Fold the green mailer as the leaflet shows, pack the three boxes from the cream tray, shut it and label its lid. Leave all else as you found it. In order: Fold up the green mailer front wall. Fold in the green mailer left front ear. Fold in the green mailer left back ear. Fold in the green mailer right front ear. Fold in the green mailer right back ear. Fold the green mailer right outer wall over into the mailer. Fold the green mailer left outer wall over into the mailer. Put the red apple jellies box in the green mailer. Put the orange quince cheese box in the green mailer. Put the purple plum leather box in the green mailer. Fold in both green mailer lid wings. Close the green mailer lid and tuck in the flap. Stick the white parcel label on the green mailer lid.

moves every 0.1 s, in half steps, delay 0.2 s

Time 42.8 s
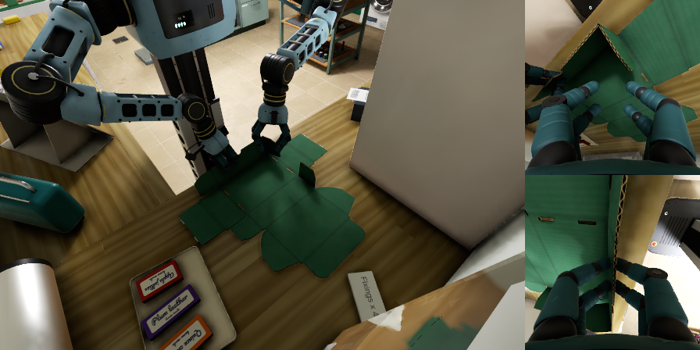C549 R468652389529596495435524572000t519493627i519505627m481505627r481493627e390565362 L500638395487597479599512497034t519525630i519475630m481476631r481524630e548573470

L464502531495544481500i500501500m500501500r500499500
L464502531493544480500t500499500i500501500m500501500r500499500e497488486
L466500530493544480500
L467500528493544480500
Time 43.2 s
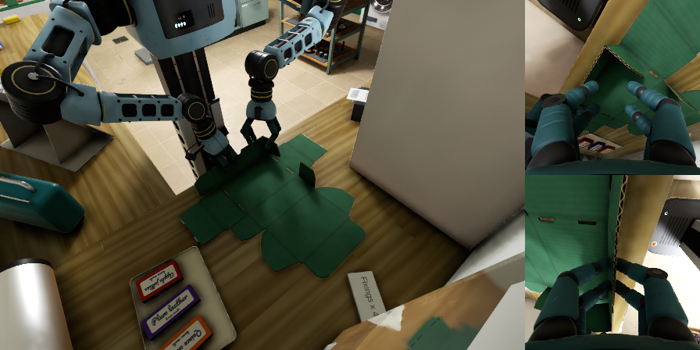C549 R468652389529596495435524572000t519493627i519505627m481505627r481493627e391565362 L493638400493597478596501472037t519526631i519474631m481474631r481526631e548572469

L471500525493544480500t500498500i500502500m500501500r500499500
L472502525493544480500t500499500i500501500
L473502524493546480500t500499500i500501500
L476502523493544480500r500499500
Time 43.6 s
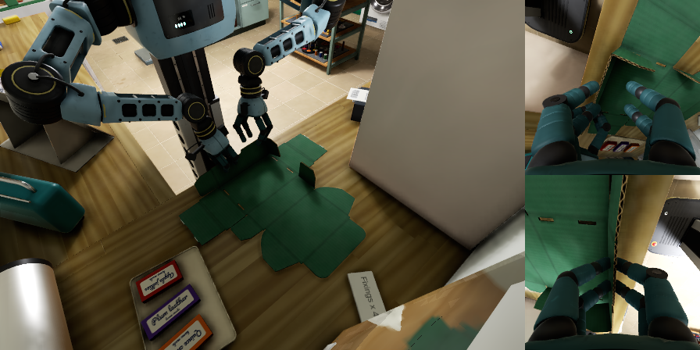C549 R468652389529596495435524572000t519493627i519505627m481505627r481493627e391565362 L488638405498597475585488449035t519525631i519475631m481475631r481525631e547571466

L479504520495542481500t500497500i500503500m500503500r500496500
L490520509496530488500t500492498i500511497m500510497r500489497
L501538498499516493500t500495500i500504500m500504500r500496500
L512554487t500499500i500501500m500501500r500499500e493516497
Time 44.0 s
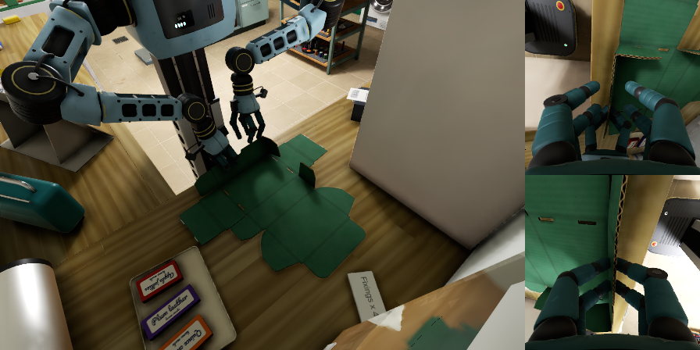C549 R468652389529596495435524572000t519493627i519505627m481505627r481493627e391565362 L484638408502596471568477431032t519524631i519476631m481476631r481524631e546570464

L517562485t500492498i500511497m500511497r500489497e490522498
L517554485t500497500i500503501m500502501r500497501e492518499
L513542490m500502501e494514500
L507524494t500492498i500512496m500512496r500488496
